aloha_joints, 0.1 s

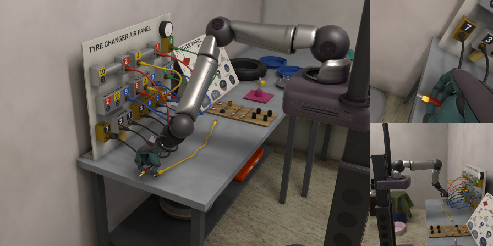R joints -7 89 46 85 47 -55 -45, 532 334 825, 3 18 -98, 98 -18 0, 1, tips 18 35 106, 19 57 107, 6 44 63, -10 42 56, -22 41 52. Torso joints 847. Base. Camera -173 1310 1616, 44 -78 -45, -87 -50 1
[-0.130, 1.560, 0.811, 1.478, 0.820, -0.966, -0.781, 0.01, 0.018, 0.035, 0.106, 0.019, 0.057, 0.107, 0.006, 0.044, 0.063, -0.010, 0.042, 0.056, -0.022, 0.041, 0.052, 0.847, 0.000, 0.000, 0.000]

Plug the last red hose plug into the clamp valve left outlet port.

[-0.120, 1.483, 0.895, 1.539, 0.958, -1.109, -0.731, 0.00, 0.019, 0.048, 0.098, 0.021, 0.045, 0.099, 0.006, 0.044, 0.063, -0.010, 0.042, 0.056, -0.021, 0.041, 0.052, 0.848, 0.000, 0.000, 0.000]
